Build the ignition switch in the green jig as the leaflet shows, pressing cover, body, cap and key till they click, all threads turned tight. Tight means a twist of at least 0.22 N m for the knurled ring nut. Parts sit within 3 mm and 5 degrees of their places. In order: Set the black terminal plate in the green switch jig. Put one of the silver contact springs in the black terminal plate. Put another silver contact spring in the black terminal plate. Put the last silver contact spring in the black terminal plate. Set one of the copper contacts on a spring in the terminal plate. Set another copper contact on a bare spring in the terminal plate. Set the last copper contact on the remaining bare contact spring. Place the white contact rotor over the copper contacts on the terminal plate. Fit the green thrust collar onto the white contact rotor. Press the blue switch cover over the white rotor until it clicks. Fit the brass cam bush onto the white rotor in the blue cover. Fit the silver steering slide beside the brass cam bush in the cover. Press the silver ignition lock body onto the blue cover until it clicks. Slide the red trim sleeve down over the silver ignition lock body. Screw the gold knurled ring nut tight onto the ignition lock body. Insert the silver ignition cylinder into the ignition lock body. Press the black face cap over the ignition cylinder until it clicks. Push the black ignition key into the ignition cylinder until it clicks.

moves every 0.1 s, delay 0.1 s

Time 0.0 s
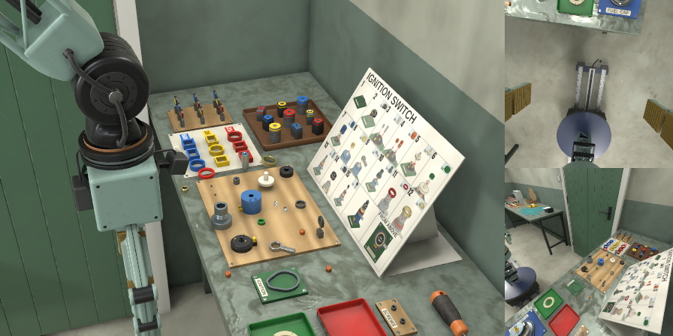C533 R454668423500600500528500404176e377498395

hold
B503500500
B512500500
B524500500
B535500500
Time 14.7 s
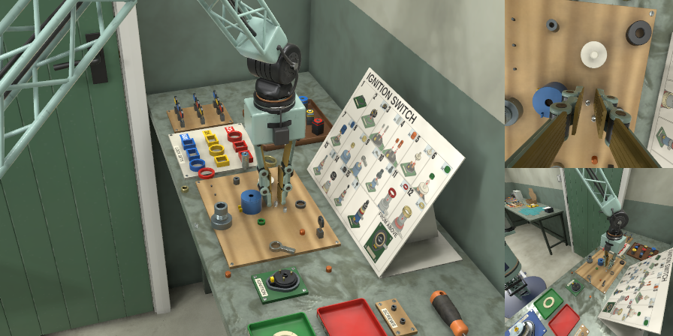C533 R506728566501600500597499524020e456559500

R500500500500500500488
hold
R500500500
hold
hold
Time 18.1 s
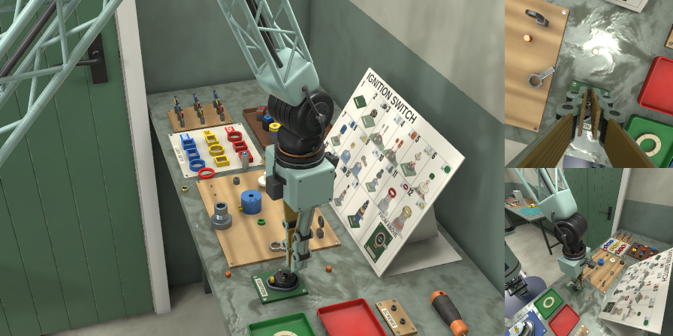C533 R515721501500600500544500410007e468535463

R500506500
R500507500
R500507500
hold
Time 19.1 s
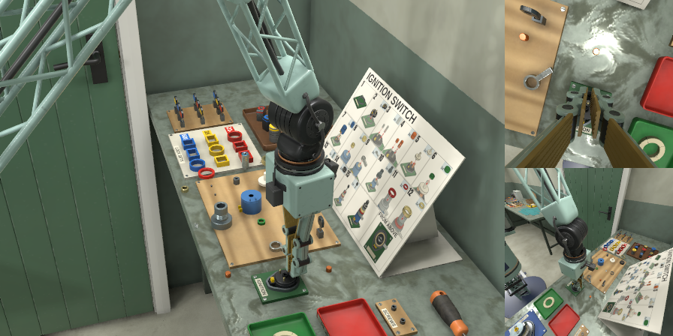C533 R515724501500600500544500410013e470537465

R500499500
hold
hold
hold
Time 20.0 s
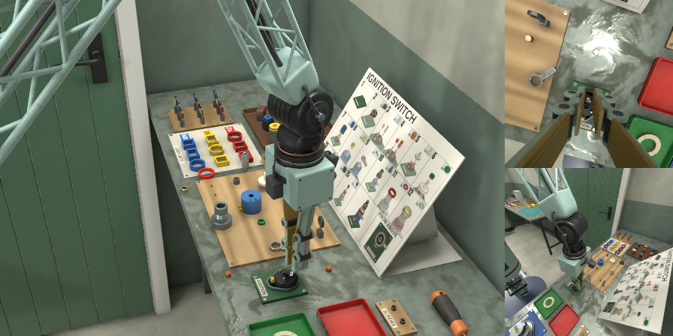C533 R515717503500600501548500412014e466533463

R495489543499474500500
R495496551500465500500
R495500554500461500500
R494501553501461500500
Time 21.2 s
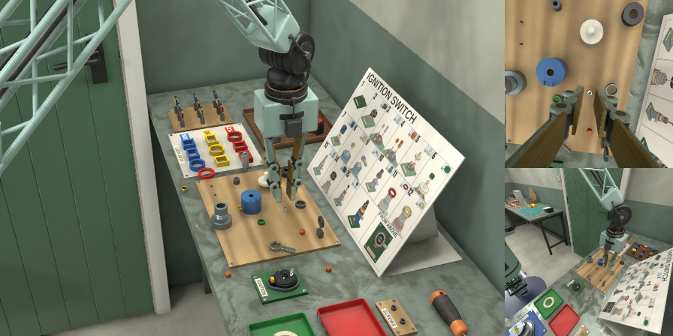C533 R511721559499600498595501531020e459554495

R500507502
R500503499502500500500
R500501499
hold
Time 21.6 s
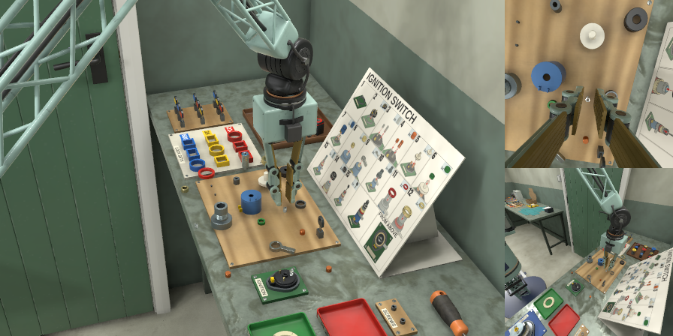C533 R511723560500600500595500531020e459555495

hold
hold
R500503499
R500507499
R500510500
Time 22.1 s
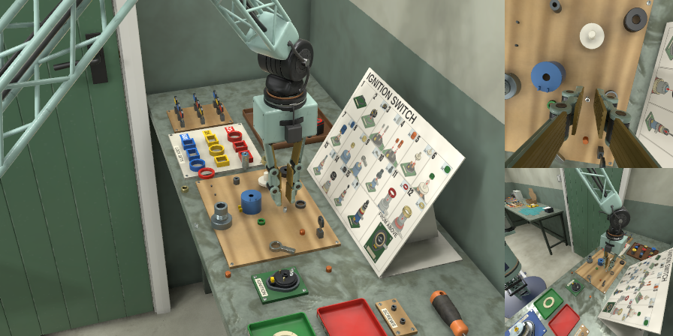C533 R511724560500600500595500531020e459556495

R499509500
R500507500
R500504500
hold
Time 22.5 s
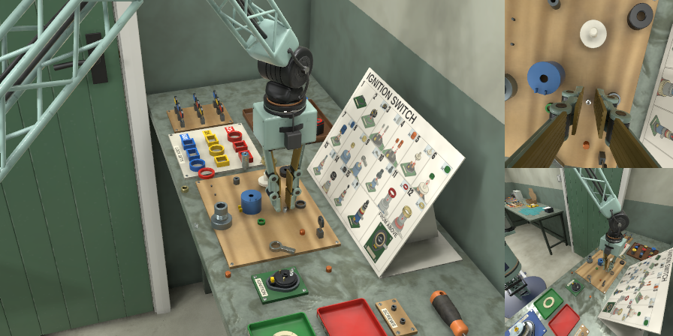C533 R511727560500600500595500531020e460558496

R500501500
R500500500500501500488
hold
hold
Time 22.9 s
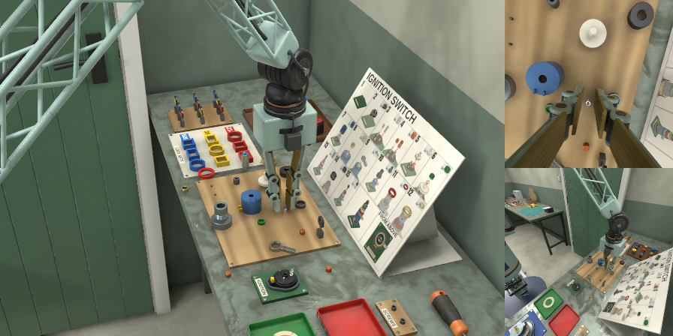C533 R511728560500600500595500531019e460558496

hold
R500500500500500500497
hold
hold
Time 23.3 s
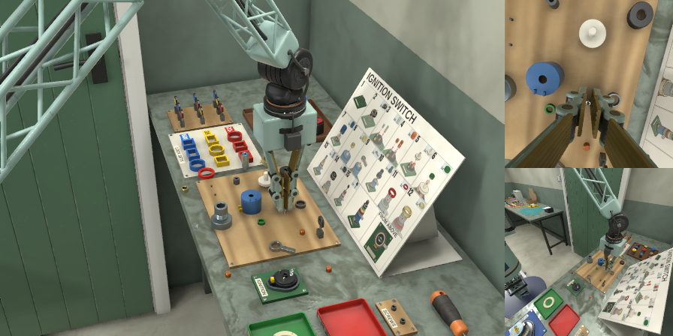C533 R511727560500600500595500530007e460558496

R500490500
R500480497
R499473482500499500500
R499475465
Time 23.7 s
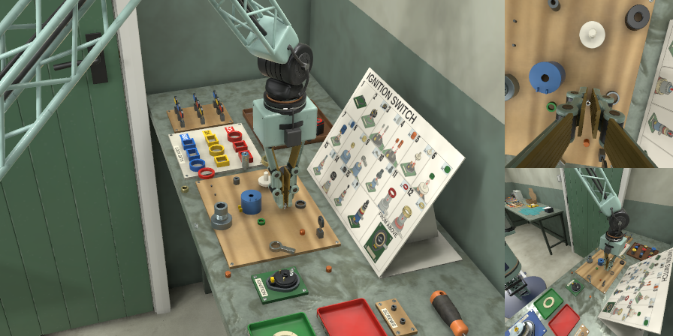C533 R511722559500600500595500531007e458552492

R498481449500499500500
R497490441
R497497437499499501500
R497499437
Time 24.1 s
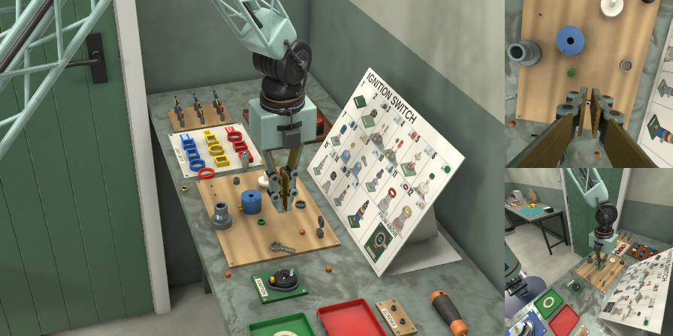C533 R509715537501600502595499532007e458538478

R497500439498499501500
R497502444
R497505454497499501500
R498507464
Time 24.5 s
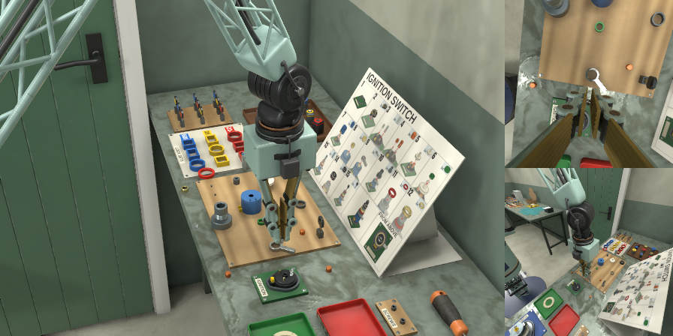C533 R507715512501600502594498533007e460531467

R499510478
R500510489
R500508497
R500504499
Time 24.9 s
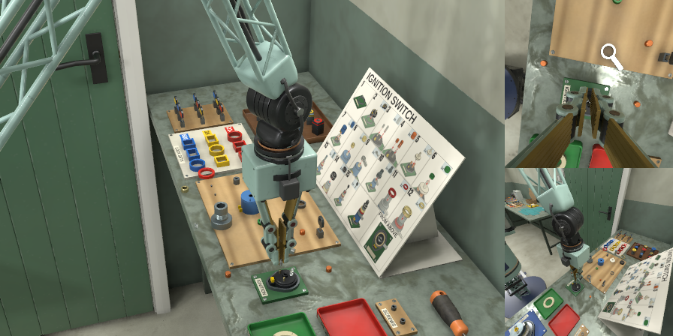C533 R506719504500600501594500534007e463532465

hold
hold
hold
R499503500
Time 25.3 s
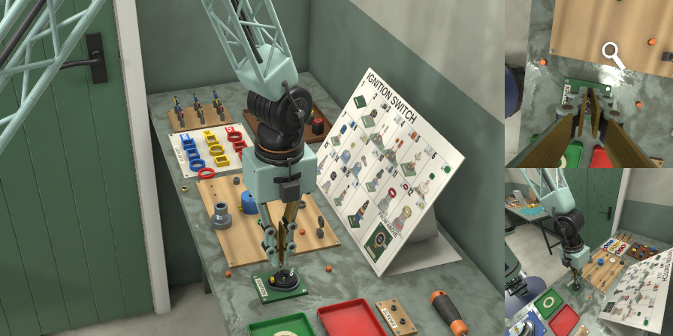C533 R506720503500600500594500534007e463532466

R499505500
R500506500
R500506500
R500506500
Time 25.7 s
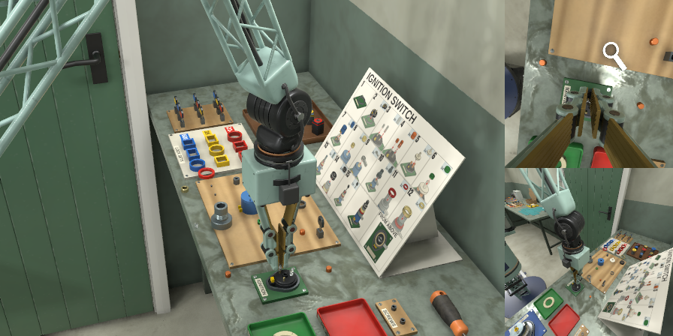C533 R506722503500600500594500534007e464534467

R500507500
hold
R500502500
hold
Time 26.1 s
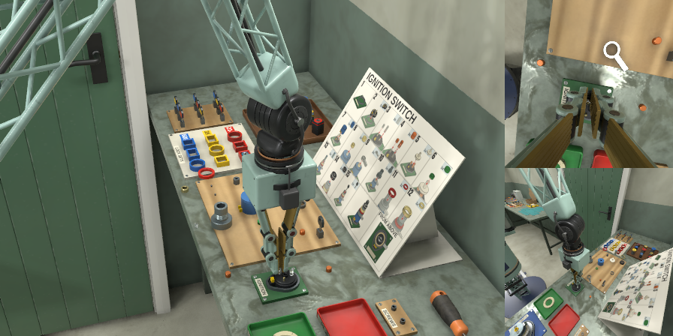C533 R506724503500600500594500534007e465535468

hold
R499500500501499500507
hold
R500499500500500500500
hold
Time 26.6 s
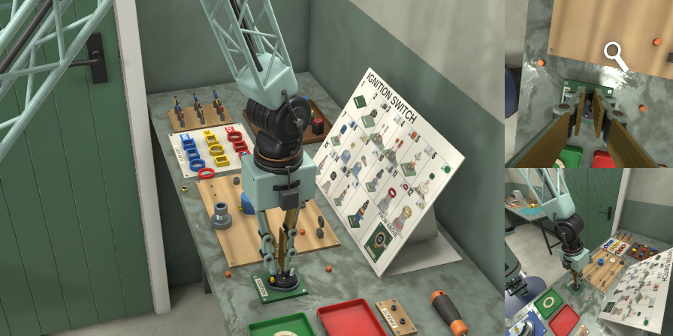C533 R506724503500600500594500534014e465534467

hold
hold
hold
hold
R500490500
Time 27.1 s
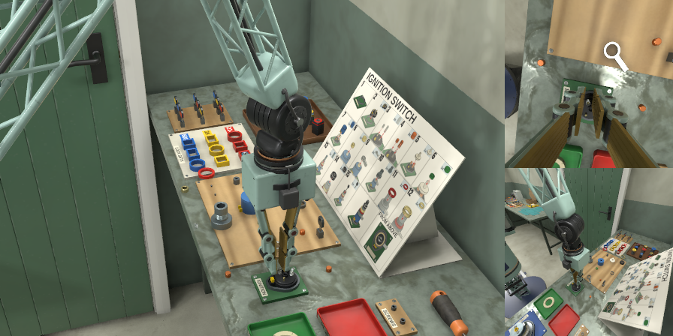C533 R506723503500600500594500534014e465534467

R498480501500502500500
R488473511500511500500
R477475523500521500506
R469483530499528500500
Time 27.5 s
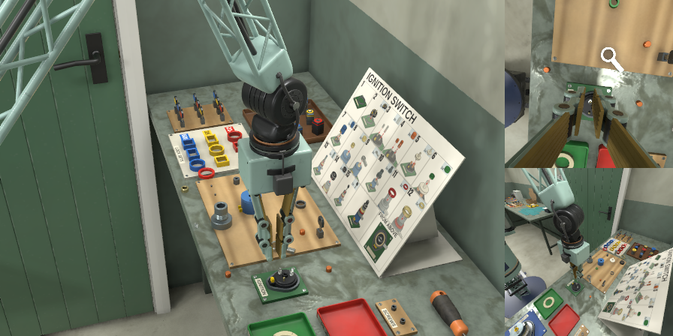C533 R501714508500600501598500519015e457528467

R468491530500531500500
R468498531500532501500
R468499531500533501500
R468500531501533501500
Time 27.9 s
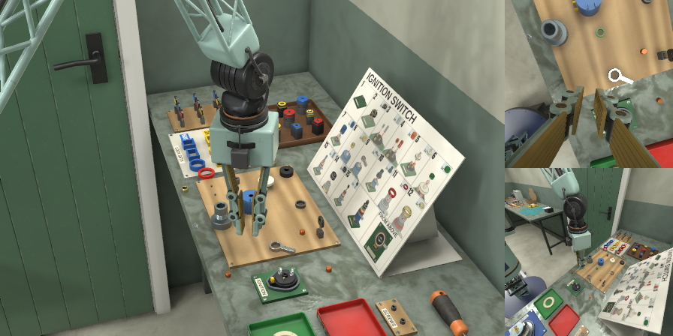C533 R488711522501600499596499471020e447527475

R468500531501533501500
R468500531501533501500
R467502532501533501500
R467504531501534501500
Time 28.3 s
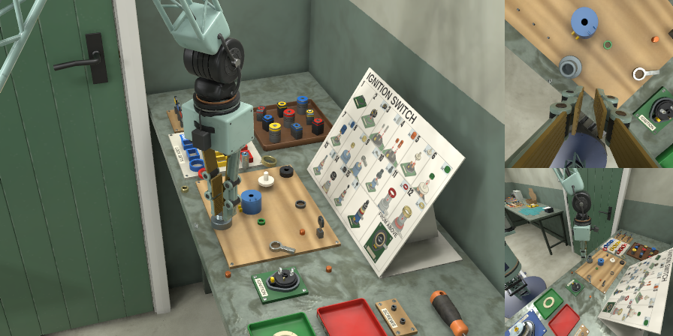C533 R475711536501600499570498429020e438528483

R468506531502534501500
R475514525502527501500
R484523515501518501500
R493525506501509501500
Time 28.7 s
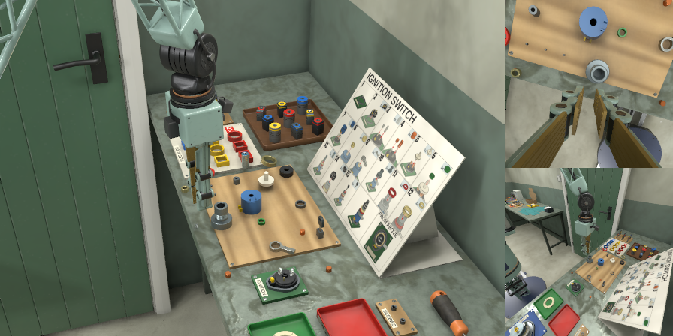C533 R464717547501600499537498407020e432533492

R498519502
R500510499
R501505500
hold
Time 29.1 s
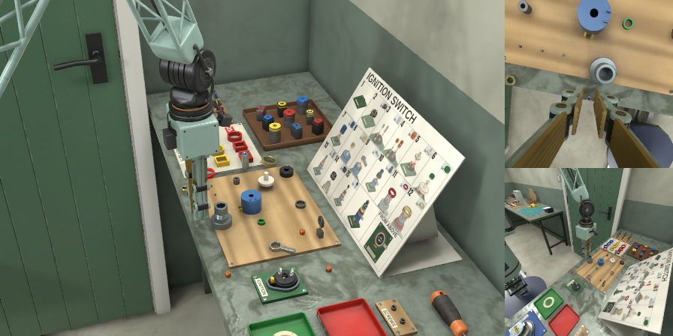C533 R464723547500600500535499406020e434537495

hold
hold
R500506499
R501512499
R501515500500501501500
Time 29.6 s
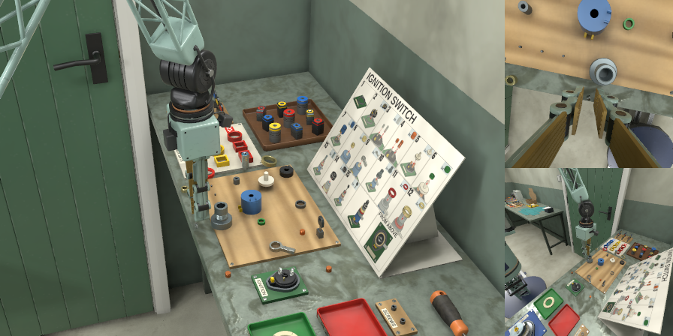C533 R464724547500600500535500406020e435538496

R500513500
R500509500
R500506500
hold
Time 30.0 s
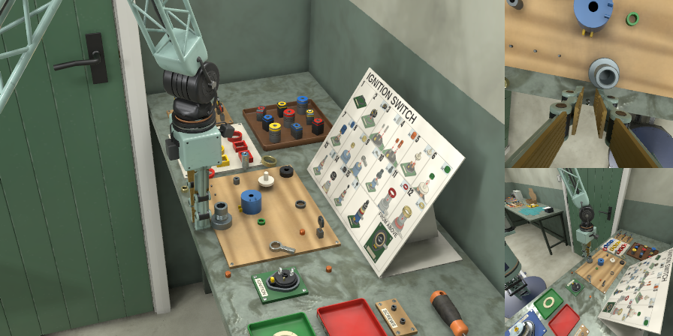C533 R464729547499600500534500406020e436541498

hold
hold
R500500500500500500488
hold
hold
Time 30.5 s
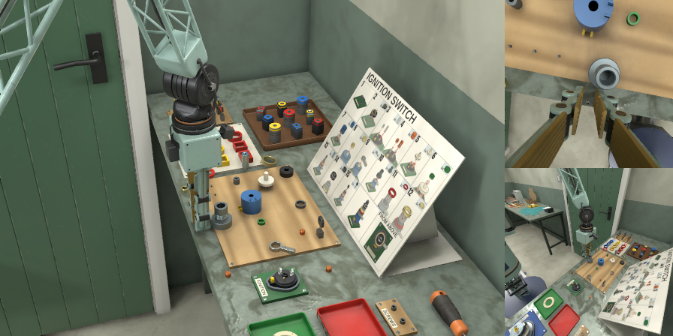C533 R464730547499600500534500406020e436541498

hold
hold
R500500500500500500497
hold
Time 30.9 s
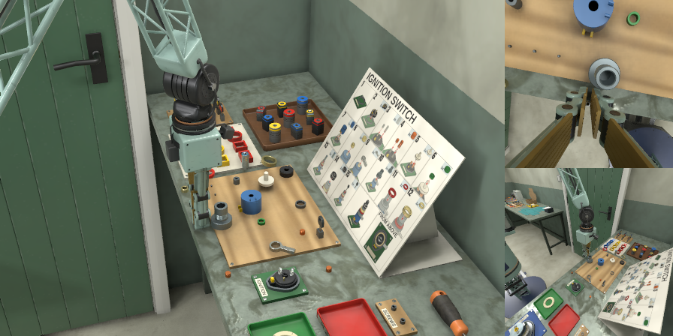C533 R464730547499600500534500406008e436541498

hold
R500489500
R501477499
R503462496500504500500
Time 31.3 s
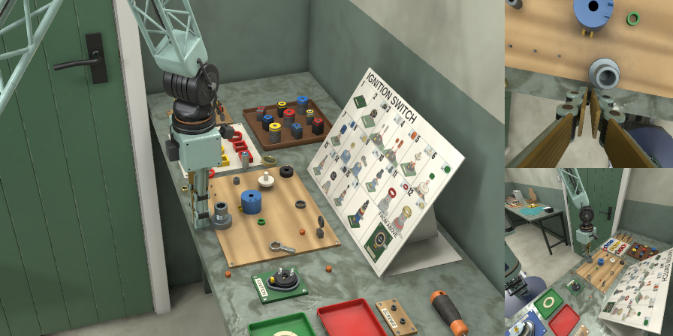C533 R464727547499600500534500406007e435538496

R508455491500510500500
R520457478500522500500
R532466465500533500500
R540479458499539501500
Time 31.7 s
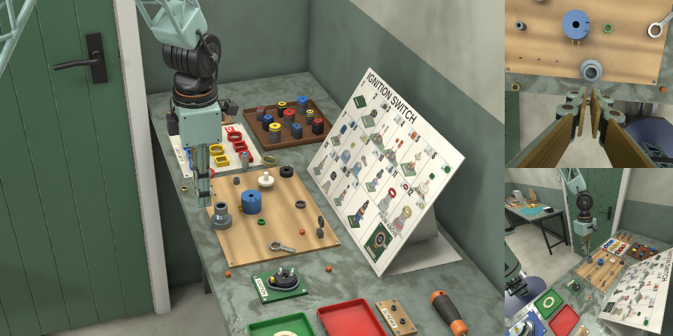C533 R470709540500600501511501401007e435525482

R542487454499540501500
R543495452499540500500
R543499452498540500500
R543504453498539500500
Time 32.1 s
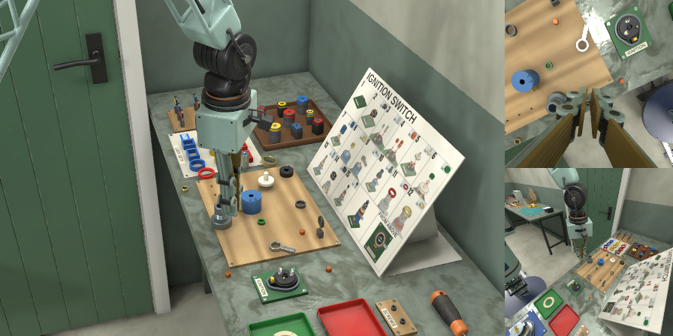C533 R487704520499600502454501411007e445521468

R544509453498539499500
R541515455498538499500
R535520461498535499500
R526526471498527499500
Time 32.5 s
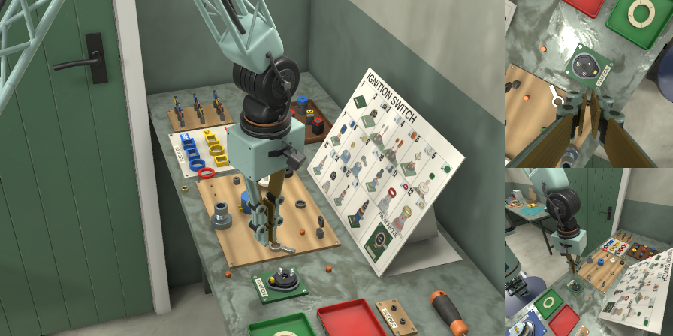C533 R504708500499600501413500450007e459524458

R517528481498518499500
R509524490498510498500
R503517496499504498500
R500508500
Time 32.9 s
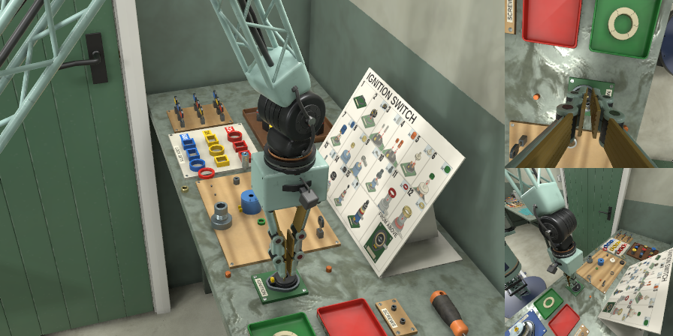C533 R510718493499600500404499472007e466530459

R500504500
hold
hold
hold
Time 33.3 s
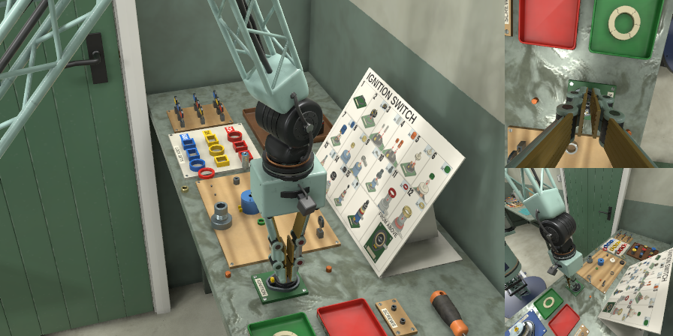C533 R510720493500600500404500472007e466530459

R499503500
R499505501
R500506501
R500506500
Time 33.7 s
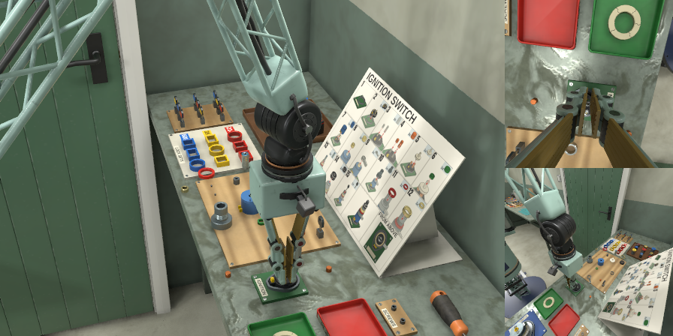C533 R510721493500600500404500472007e467532460

R500507500
R500507500
R500504500
hold
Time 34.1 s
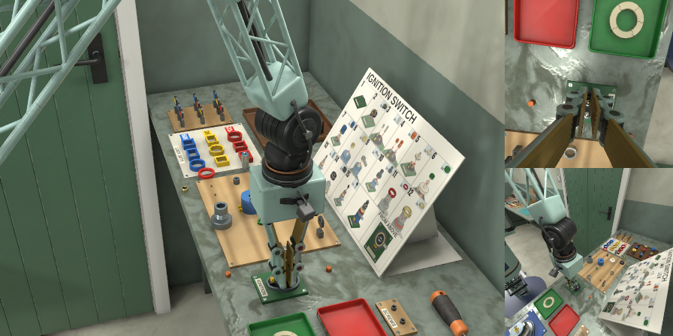C533 R510724493500600500404500472007e468533461

hold
R500500500500500500507
hold
R500499500
hold
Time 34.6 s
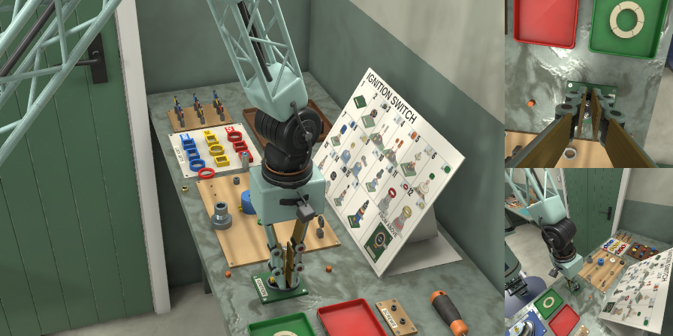C533 R510724493500600500404500472014e468533461

hold
hold
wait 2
R500490500
R503481502
